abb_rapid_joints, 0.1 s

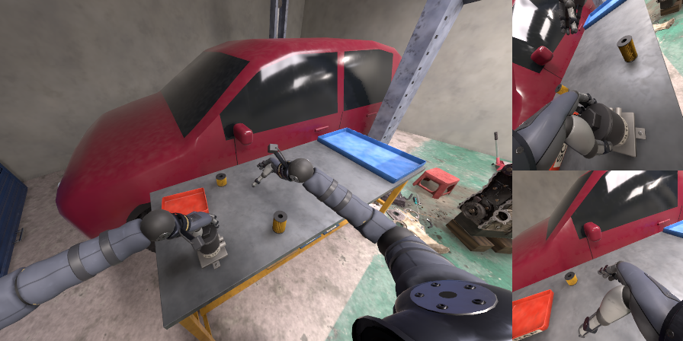R joints 31 45 -26 110 34 -61 86, 622 -229 221, 39 60 -70, 84 -54 0, 96, tips 15 -12 123, 21 106 124, 4 106 125, -13 107 122, -28 104 102. L joints 66 33 -84 107 52 -55 29, 498 12 105, 0 0 -100, -65 76 1, 70, tips 16 -7 125, 22 -91 125, 4 -92 125, -13 -85 121, -27 -84 111. Torso joints 783. Base. Camera 130 -31 657, 73 -29 -62, -36 -93 0
T_ROB_R: MoveAbsJ [30.8,45.4,-26.4,110.1,33.5,-61.1,86.0], vmax, fine, tool0;
T_ROB_R: g_MoveTo 96.0;
T_ROB_R: Set_thumb [15.0,-12.1,123.1];
T_ROB_R: Set_index [21.1,105.7,124.2];
T_ROB_R: Set_middle [3.9,106.3,125.3];
T_ROB_R: Set_ring [-12.5,106.7,121.6];
T_ROB_R: Set_little [-28.1,104.4,102.2];
T_ROB_L: MoveAbsJ [65.9,33.3,-84.4,106.7,51.8,-55.0,28.8], vmax, fine, tool0;
T_ROB_L: g_MoveTo 69.5;
T_ROB_L: Set_thumb [15.6,-7.1,124.6];
T_ROB_L: Set_index [21.5,-91.4,125.5];
T_ROB_L: Set_middle [3.6,-91.8,125.1];
T_ROB_L: Set_ring [-12.7,-85.3,121.5];
T_ROB_L: Set_little [-27.1,-84.0,110.6];
Set_torso [782.6];
Set_base [0.0,0.0,0.0];

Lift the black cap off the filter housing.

T_ROB_R: MoveAbsJ [30.9,45.4,-26.5,109.9,33.5,-61.0,85.9], vmax, fine, tool0;
T_ROB_R: Set_thumb [14.9,-12.0,123.1];
T_ROB_L: MoveAbsJ [60.5,28.8,-80.5,110.0,33.8,-72.4,57.6], vmax, fine, tool0;
T_ROB_L: g_MoveTo 54.9;
T_ROB_L: Set_thumb [19.1,-59.5,109.4];
T_ROB_L: Set_index [20.0,-60.2,121.8];
T_ROB_L: Set_middle [3.9,-72.9,122.4];
T_ROB_L: Set_ring [-12.1,-81.1,121.3];
T_ROB_L: Set_little [-27.9,-87.1,108.8];
